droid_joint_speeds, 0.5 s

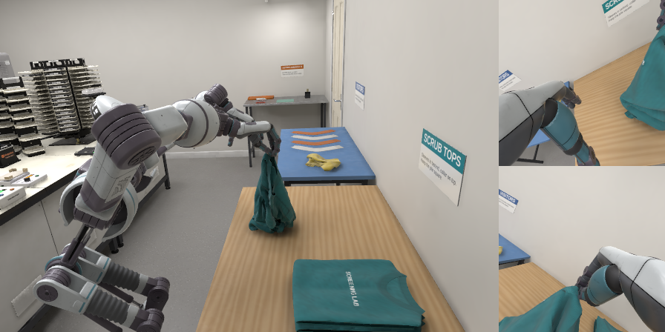R joints 1 139 60 125 61 -62 95, 716 -61 381, 47 9 -88, 88 1 47, 0, tips 20 51 153, 31 63 155, 6 59 153. L joints 139 63 -66 123 82 -97 57, 633 252 337, 0 0 -100, -100 0 0, 119, tips 21 14 152, 30 -130 154, 6 -130 154. Torso joints 280. Base. Camera 553 -1234 763, 6 94 -35, 99 -9 -7

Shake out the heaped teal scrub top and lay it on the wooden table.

[0.16, -0.03, 0.13, -0.06, -0.09, 0.03, -0.13, 1.00, 0.000, 0.000, 0.000, 0.000, 0.000, 0.000, 0.000, 0.000, 0.000, 0.00, 0.00, 0.00, 0.00, 0.00, 0.00, 0.00, 0.00, 0.000, 0.000, 0.000, 0.000, 0.000, 0.000, 0.000, 0.000, 0.000, 0.000, 0.000, 0.000, 0.000]
